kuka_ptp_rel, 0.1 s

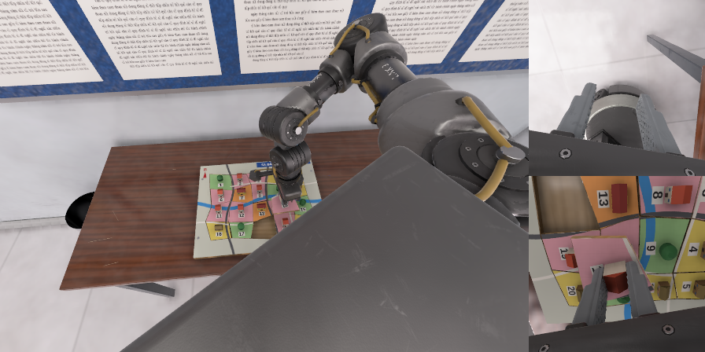R joints 83 42 -118 135 -69 -27 110, 324 -277 859, 0 0 -100, 94 -35 0, 21. L joints 90 72 -114 107 -66 -7 -20, 396 503 879, 0 0 -100, 60 -80 0, 44. Torso joints 790. Base. Head -37 57. Camera 107 -41 1472, 43 -32 -84, -60 -80 0

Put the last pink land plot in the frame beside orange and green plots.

R: PTP_REL {A1 -0.84, A2 -5.03, A3 0.20, A4 -0.52, A5 -0.78, A6 -0.21, A7 7.56}
R: GRIP(13.3)
L: PTP_REL {A1 -0.02, A2 -0.03, A3 -0.01, A4 -0.08, A5 0.03, A6 0.03, A7 -0.04}
